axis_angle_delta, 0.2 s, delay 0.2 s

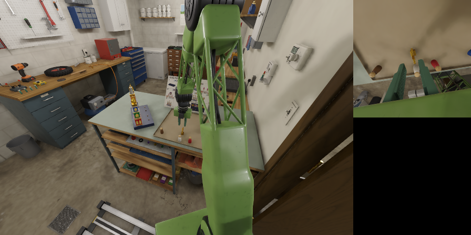R 670 -34 95, 0 0 -100, -51 -86 0, 30. Base. Head -14 38. Camera 24 173 691, 76 -20 -61, -25 -97 0

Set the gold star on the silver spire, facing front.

position: -0.1 -0.4 -1.6; rotation: -0.94 0.09 -0.34 0.3
base: 0.0 0.0 0.0
head: -0.1 0.0
